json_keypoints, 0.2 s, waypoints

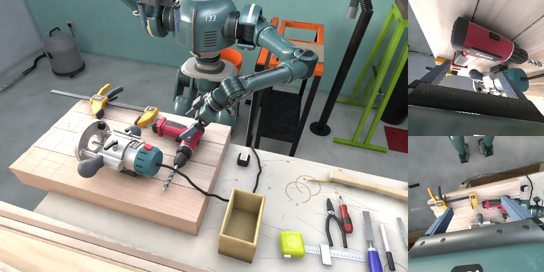R 350 -47 427, 0 0 -100, 0 100 0, 110. L 544 106 181, 18 -67 -72, 98 19 7, 110. Camera 1179 374 803, -68 -22 -70, -30 95 -1
{"right": {"points": [349.5, -46.7, 546.6, 349.5, -111.6, 426.5, 349.5, 18.4, 426.6]}, "left": {"points": [521.9, 186.7, 267.2, 607.2, 119.0, 185.0, 479.9, 93.7, 176.5]}}

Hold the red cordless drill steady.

{"right": {"points": [349.4, -46.6, 546.6, 349.5, -111.5, 426.6, 349.5, 18.5, 426.7]}, "left": {"points": [532.6, 156.5, 289.0, 600.9, 87.3, 193.2, 470.9, 84.5, 190.7]}}
